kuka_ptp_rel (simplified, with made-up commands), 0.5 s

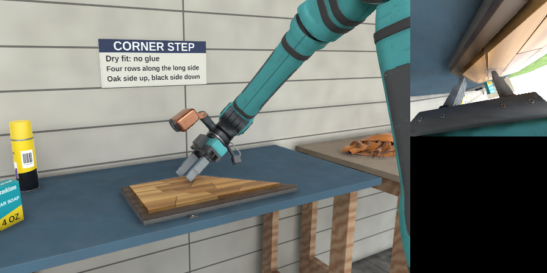R joints -21 11 117 56 69 -116, 566 378 38, -32 71 -63, -94 -33 10, 58. Camera -312 429 325, 97 -12 -20, -12 -99 -1

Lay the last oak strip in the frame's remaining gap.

PTP_REL {A1 0.03, A2 -0.53, A3 0.76, A4 0.07, A5 -0.06, A6 -0.23}
